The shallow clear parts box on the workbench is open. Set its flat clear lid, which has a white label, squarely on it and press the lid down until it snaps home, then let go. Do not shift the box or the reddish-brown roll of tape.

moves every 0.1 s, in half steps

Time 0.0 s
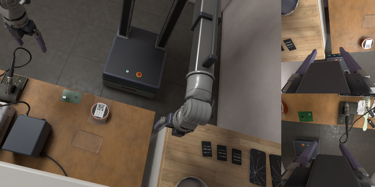C565 R421677358500600500402500521080e436614379 L555677282500600500402500521080e560614306

R501498501 L501498501
R515498495496502501500 L503498511
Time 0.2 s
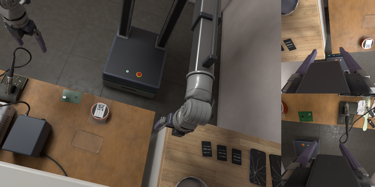C565 R421677358500600500402500521080e436614379 L555677282500600500402500521080e560614306

R535498487490502502500 L508498530
R562496476482504502500 L512498554
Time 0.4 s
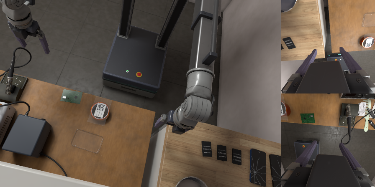C565 R426677356499600496402500522080e439614380 L556677285500600500402500521080e561614309

R584492467477506503500 L517498572
R600490463473506505500 L518498582
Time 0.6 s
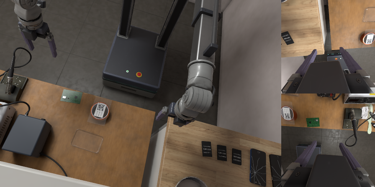C565 R432676354498599490403501524080e447614382 L557677291500600500402500521080e562614315

R604486459472506503500 L520498586
R601484462470506502500 L521498585
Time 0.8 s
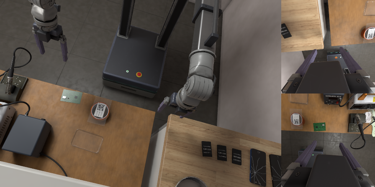C565 R445675349496597478404502526080e457614384 L559677301500600500402500521080e564614324

R600482460470506502500 L520498583
R600478460470506505500 L520498583
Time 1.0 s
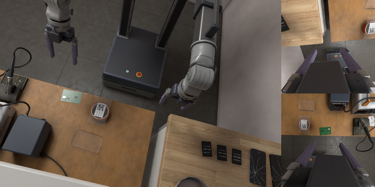C565 R455673345495595468404504528080e466614387 L561677310500600500402500521080e566614332

R601476459470506505500 L518498585
R598472462472506503500 L520498583
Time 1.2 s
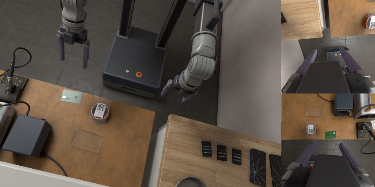C565 R462672342493592462404504529080e476614389 L562677316500600500402500521080e568614341

R601470462470506502500 L518498585
R600468460470506502500 L518498585
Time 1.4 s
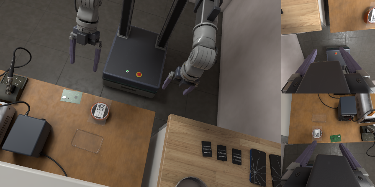C565 R475668337490587451405507531080e485614392 L565677326500600500402500521080e570614349

R600464460470508502500 L518498585
R590466465473506502500 L518498576
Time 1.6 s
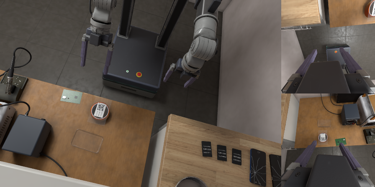C565 R485665333488581443406510533080e494614393 L567677335500600500402500521080e571614358

R573470473479504502500 L515498559
R545480482487502502500 L508498538
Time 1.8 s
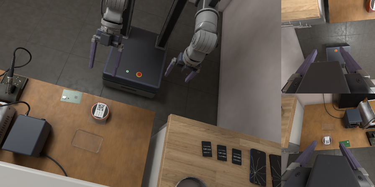C565 R492662331487577438406511534080e501614394 L568677340500600500402500521080e573614364

R521490493 L503500517
R504496499497500500500
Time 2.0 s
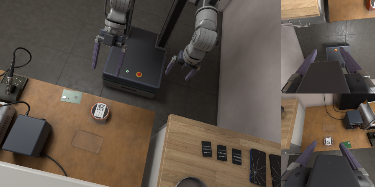C565 R493662330486576437407511534080e504614395 L568677341500600500402500521080e573614366

hold
L500498500
hold
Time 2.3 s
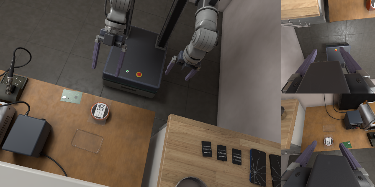C565 R493662330486576437407511534080e504614395 L568677341500600500402500521080e573614366

hold
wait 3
R500504500e500506500 L499504501e500506500
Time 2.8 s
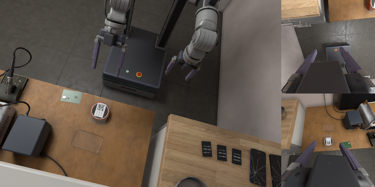C565 R493662330486576437407511534080e504614395 L568677341500600500402500521080e573614366

R500514500e500516500 L499514501e500516500
R500526500e500528500 L500526500e500528500
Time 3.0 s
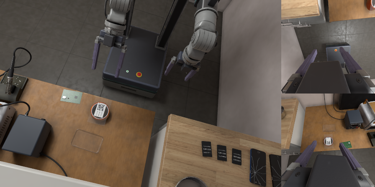C565 R493664330486576437407511534080e504615395 L568679342500600500402500521080e573615366

R500538500e499538499 L500538500e500538500
R500548500e499546499 L500548500e500546500
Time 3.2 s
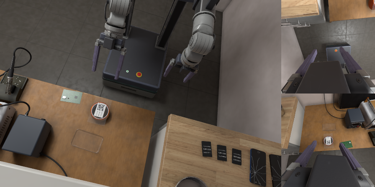C565 R493668330486576437407511534080e504619395 L568683341500600500402500521080e573619366

R499556501e497548494 L500556500e500548500
R499560501e497548492 L500560500e500548500
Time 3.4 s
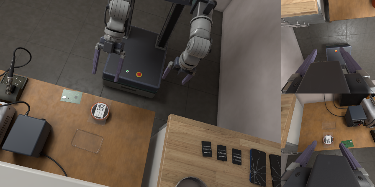C565 R493673330487577437407511534080e504624395 L568688341500600500402500521080e573624366

R500558500e498548493 L500560500e501548501
R500554500e500548497 L501560501e501548501
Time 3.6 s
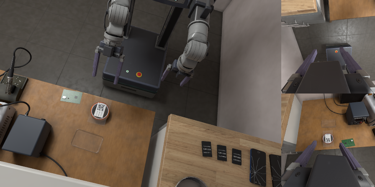C565 R493677330487577438407511534080e503629394 L568692341500600500402500521080e573629366

R500552500e500548500 L501558501e501548501
R500556500e500548497 L500562500e500548500
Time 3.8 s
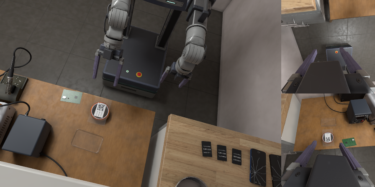C565 R493684330487577438407511534080e503634394 L568698341500600500402500521080e573634366

R500556500e500548497 L500562500e500548500
R500554500e500548500 L500560500e500548500
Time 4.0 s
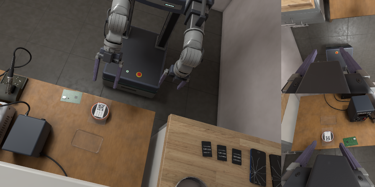C565 R493689330487577438407511534080e503639394 L568703341500600500402500521080e573639366

R501552501e500548500 L499560501e500548500
R501554501e500548500 L499562501e500548500
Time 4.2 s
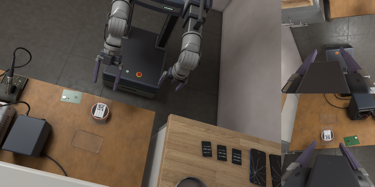C565 R493694330487577438407511534080e503644394 L568708341500600500402500521080e573644366

R500554500e500548500 L500560500e500548500
R500556500e499548499 L500560500e500548500
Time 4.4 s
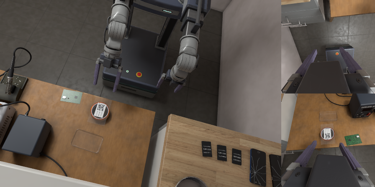C565 R493699330487577438407511534080e504649394 L568713341500600500402500521080e573649366

R500554500e499548499 L500560500e500548500
R500554500e499548499 L500560500e500548500
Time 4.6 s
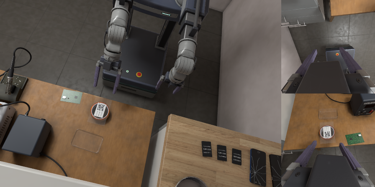C565 R493704330487577438407511534080e503654394 L568718341500600500402500521080e573654366

R500554500e500548500 L500560500e500548500
R499554501e500548500 L500560500e500548500
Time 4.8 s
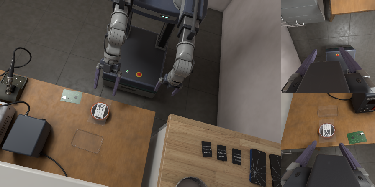C565 R493707330487577438407511534080e503659394 L568722341500600500402500521080e573659366

R499550501e500548503 L500556500e500548500
R500542500e502548507 L500548500e500548500
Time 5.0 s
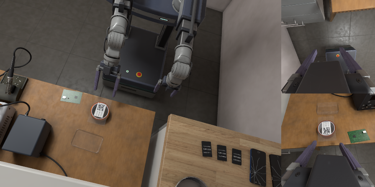C565 R493713330487577438407511534080e503664394 L568728341500600500402500521080e573664366

R500532500e502538507 L500536500e500538500
R501516501e501520504 L500520500e501520501
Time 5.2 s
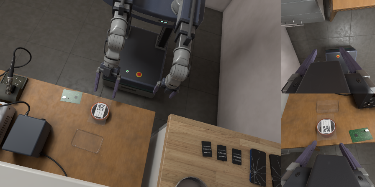C565 R493716330486576437407511534080e504668395 L568731341500600500402500521080e573668366

hold
hold
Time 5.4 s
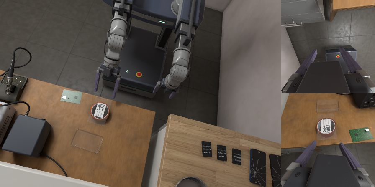C565 R493717330486576436407511534080e504669395 L568732341500600500402500521080e573669366

R500498500
hold
hold
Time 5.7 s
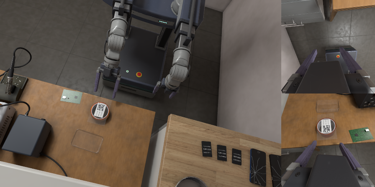C565 R493717330486576437407511534080e504669395 L568732341500600500402500521080e573669366

R497498489
R494498475
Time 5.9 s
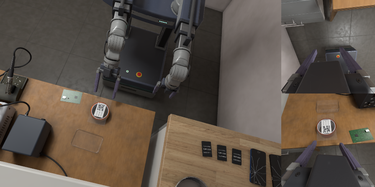C565 R493717330486576437407511534080e504669394 L568732341500600500402500521080e573669366

R491498461
R491498455
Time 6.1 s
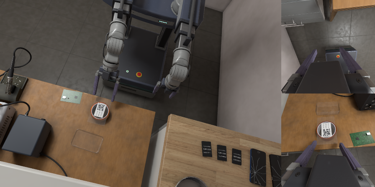C565 R492717325486576437407511534080e503669391 L568732341500600500402500521080e573669366

R492498451
R495498453501498501500
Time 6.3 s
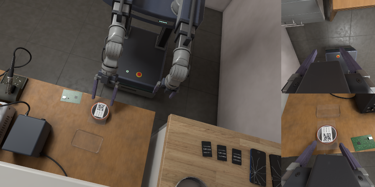C565 R491717320486576437406511534080e502669386 L568732341500600500402500521080e573669366

R499500469503492506500
R503502486506486511500
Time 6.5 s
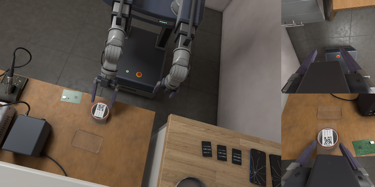C565 R491717317487577437405509531080e502669382 L568732341500600500402500521080e573669366

R501502499506482514500 L500498503
R500502500506482514500
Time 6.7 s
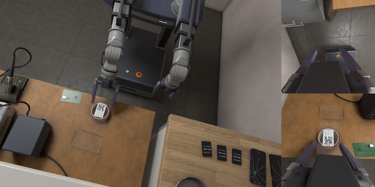C565 R491717317487577438403503525080e502669381 L568732342500600500402500521080e573669366

R500502500504488510500
hold
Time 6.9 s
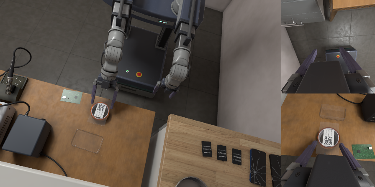C565 R491718317487578438402500521080e502669380 L568732342500600500402500521080e573669366

hold
R500498503500500500484 L500498500
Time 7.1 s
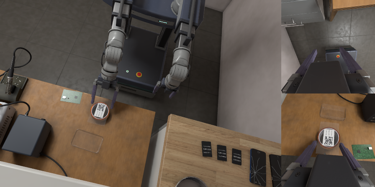C565 R491718317486578439402500521080e502669380 L568732342500600500402500521080e573669366

hold
hold
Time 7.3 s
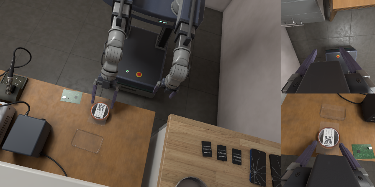C565 R491718317486578439402499521078e502669380 L568732342500600500402500521080e573669366

hold
hold
L500498500
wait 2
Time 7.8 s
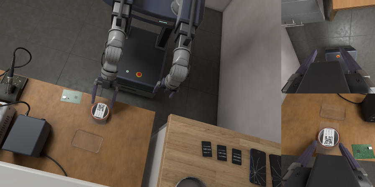C565 R491718317486578439402500521077e502669380 L568732341500600500402500521080e573669366

R499488496494504500500
R498480493487508502500
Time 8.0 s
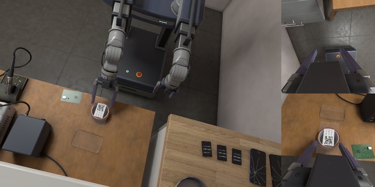C565 R491717316485576437403500523077e502669381 L568732341500600500402500521080e573669366

R497480489487512502500
R498486484492516503500
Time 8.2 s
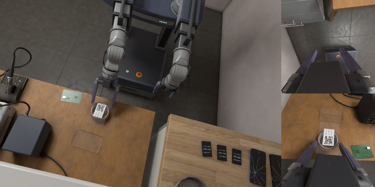C565 R491715315482574435404500527077e504669381 L568732341500600500402500521080e573669366

R497490477496524501500
R497494472499530501500
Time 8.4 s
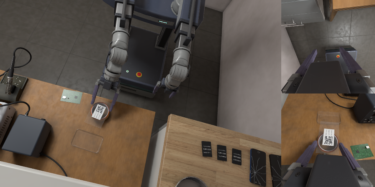C565 R491715314478573435406500533077e506669379 L568732341500600500402500521080e573669366

R495498468500536500500
R494498463500538500500
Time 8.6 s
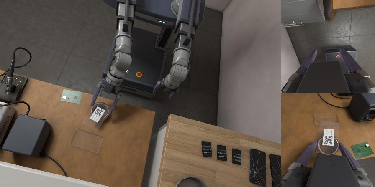C565 R490715309468573439412500547077e509669374 L568732341500600500402500521080e573669366

R494498463500540500500
R494498463500540500500
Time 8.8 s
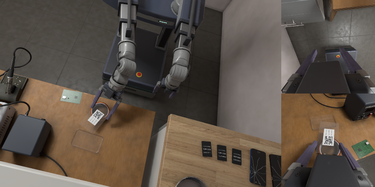C565 R490715306460573444419500558077e513669367 L568732341500600500402500521080e573669366

R495498465500540500500
R495498465500540500500
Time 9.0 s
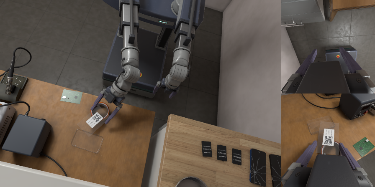C565 R489715302453573450428500569077e516669360 L568732341500600500402500521080e573669366

R495498465500540500500
R494498466500540500500
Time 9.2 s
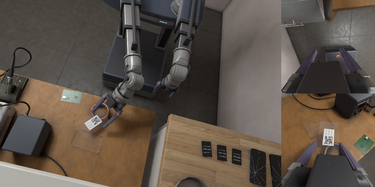C565 R489715298446573457438500578077e520669352 L568732341500600500402500521080e573669366

R495498465500540500500
R495498465500540500500
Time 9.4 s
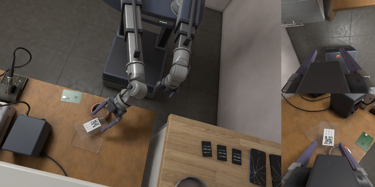C565 R488715295441573465450500586077e522669344 L568732341500600500402500521080e573669366

R495498465500538500500
R495498465501538501500
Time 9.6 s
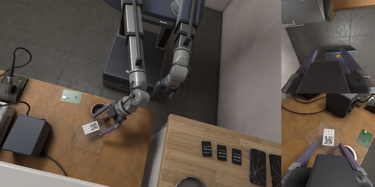C565 R488715291437573473461500592077e524669335 L568732341500600500402500521080e573669366

R495498465500540500500
R495498465500540500500
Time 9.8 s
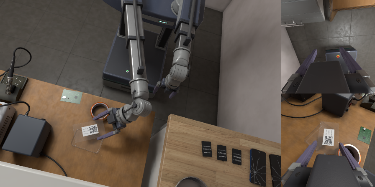C565 R487715288433573483475500597077e526669326 L568732341500600500402500521080e573669366

R497498466500540500500
R497498466500538500500
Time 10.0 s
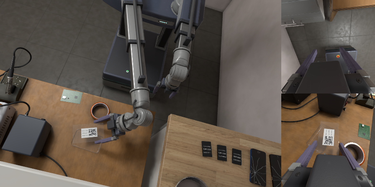C565 R487715284432573492489500599077e527669317 L568732341500600500402500521080e573669366

R497498466500538500500
R494498466500538500500
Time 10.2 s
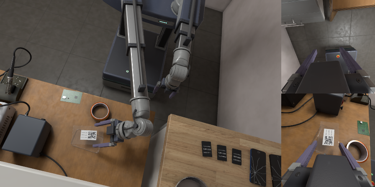C565 R487715281431573501502500600077e527669308 L568732341500600500402500521080e573669366

R497500466501538499500
R497502469500536497500
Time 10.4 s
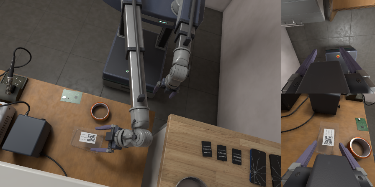C565 R486715277432573510515500599077e527669298 L568732341500600500402500521080e573669366

R498508476497528494500
R497512483494520492500
